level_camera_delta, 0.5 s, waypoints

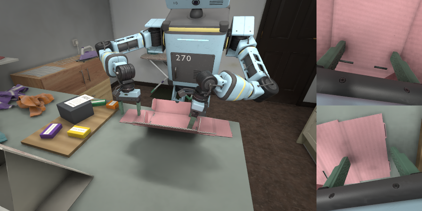R -144 436 698, 4 99 -9, -97 6 22, 80. L 152 439 629, -21 98 5, 23 0 97, 90. Base. Camera 1305, 0 49 87, 100 1 0

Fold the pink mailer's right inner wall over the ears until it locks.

R515497494500500500500 L500517499499500501499 B500500500
